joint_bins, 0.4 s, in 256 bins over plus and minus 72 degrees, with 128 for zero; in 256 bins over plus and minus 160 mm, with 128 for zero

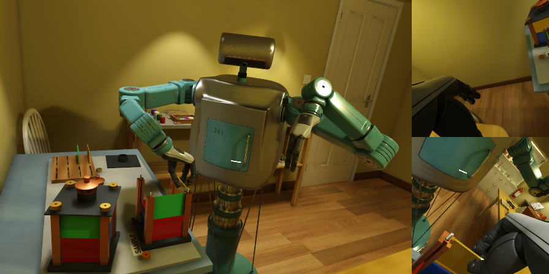R joints 94 19 -92 72 130 -79 -86, 464 -24 961, -5 9 -99, -67 74 10, 3, tips 14 35 125, 24 50 125, 6 55 125. L joints 61 66 -18 143 76 -108 58, 379 285 1100, 0 0 -100, -100 0 0, 96, tips 15 12 123, 21 -106 124, 4 -106 125. Torso joints 289. Base. Camera 1226 361 1384, -88 -37 -29, -42 90 11

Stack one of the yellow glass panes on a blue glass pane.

138 166 126 172 126 151 160 76 128 121 128 127 139 127 128 137 128 128 128 128 128 128 128 128 255 128 128 128 128 128 128 128 128 128 128 128 128 128
